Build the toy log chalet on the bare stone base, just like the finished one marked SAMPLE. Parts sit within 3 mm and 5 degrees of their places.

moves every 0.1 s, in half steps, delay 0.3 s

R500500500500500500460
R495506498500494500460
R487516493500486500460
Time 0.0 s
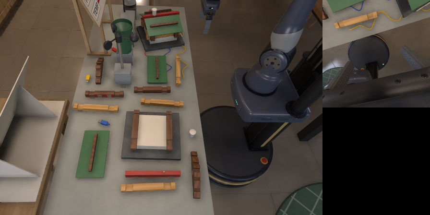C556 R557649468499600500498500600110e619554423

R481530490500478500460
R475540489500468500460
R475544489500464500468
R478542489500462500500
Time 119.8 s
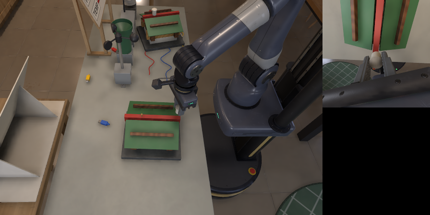C556 R525659354500600500464500593026e587556389

R407504502
R423504502
R450508501
R475510500
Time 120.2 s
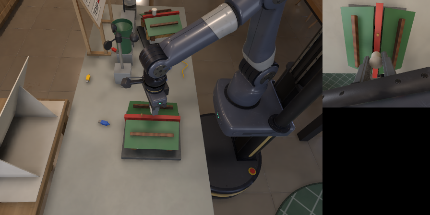C556 R502659354500600500467500594026e570561384

R492506502
hold
hold
R503500501500502500500
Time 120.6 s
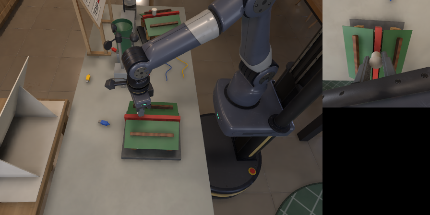C556 R490661353500600500466500594026e561566382

hold
hold
R506504503
R509510504
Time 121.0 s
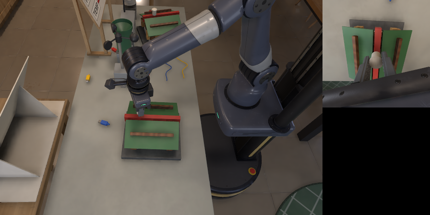C556 R490661353500600500467500594026e561566382

R509514504497500499500
R506516503
R504518503
R503516501
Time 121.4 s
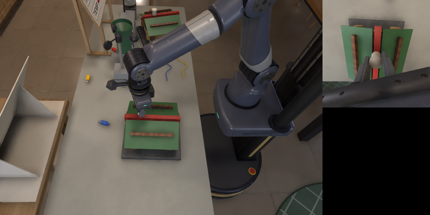C556 R491662354500600500467500594026e561566382

R503516501
R503512501
R501506502
hold
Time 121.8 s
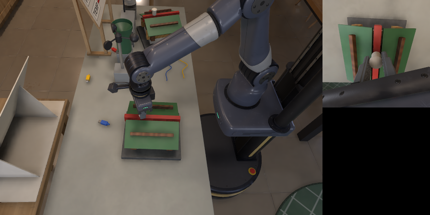C556 R491666354500600499467501594026e560566382

hold
R501500502500500500516
hold
hold
hold
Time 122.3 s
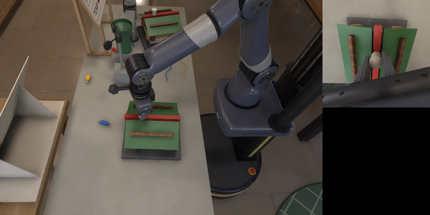C556 R491668354500600499467501594026e559567381

hold
hold
R501482502
R504462503500500500540
R509446504500500500540
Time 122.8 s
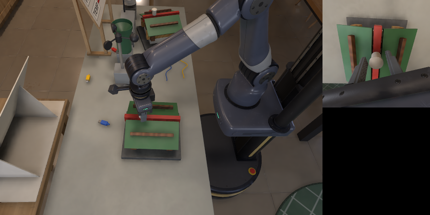C556 R491668354500600499467501594042e559567381

R519440510500500500540
R542436518500500500540
R566440527500500500540
R579448531500500500540
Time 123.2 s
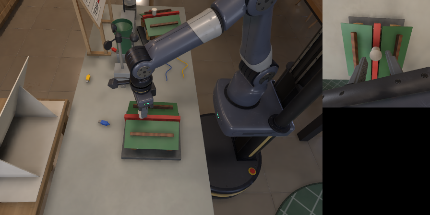C556 R493659354500600500467501594042e562565382

R583456534500500500540
R586462534502500499540
R587468536502500499540
R579480531499500498533
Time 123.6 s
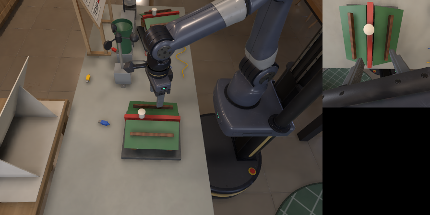C556 R507647360500600499467501594063e577558388

R565494526
R545508518
R525514511
R509510504
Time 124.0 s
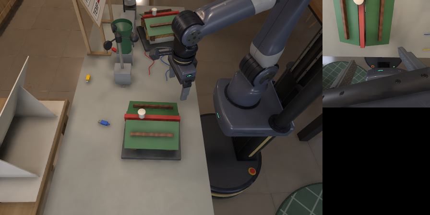C556 R524642367500600499467501594099e596554395

hold
hold
hold
hold
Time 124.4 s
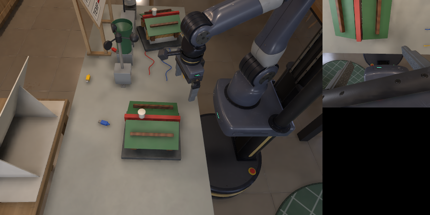C556 R529644369500600499467501594110e601554398

hold
hold
hold
hold
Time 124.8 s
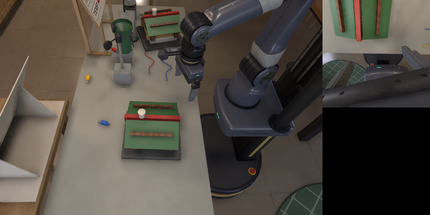C556 R529644369500600499467501594110e601554397

hold
hold
hold
hold
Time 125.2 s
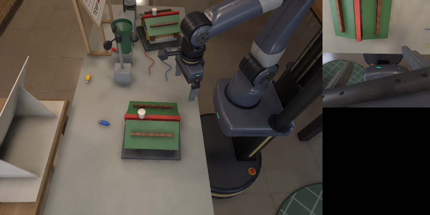C556 R529644369500600499467501594110e601554397

done
